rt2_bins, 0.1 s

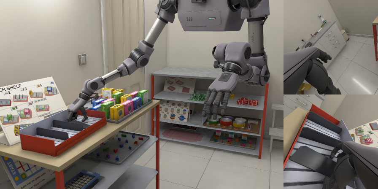R 476 -522 41, 0 -1 -100, 100 -8 0, 35, tips 15 13 112, 24 81 113, 5 44 74, -11 40 66, -27 38 60. L 380 280 268, 0 0 -100, -100 0 0, 96, tips 15 12 123, 26 -105 124, 5 -106 125, -16 -106 122, -40 -102 103. Base. Camera 1187 748 558, -67 -70 -25, -72 69 -1

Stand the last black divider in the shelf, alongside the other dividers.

0 128 128 127 128 128 128 163 128 128 128 128 128 128 128 128 128 128 128 128 128 128 128 128 128 128 128 128 128 0 128 128 128 128 128 128 128 128 128 128 128 128 128 128 128 128 128 128
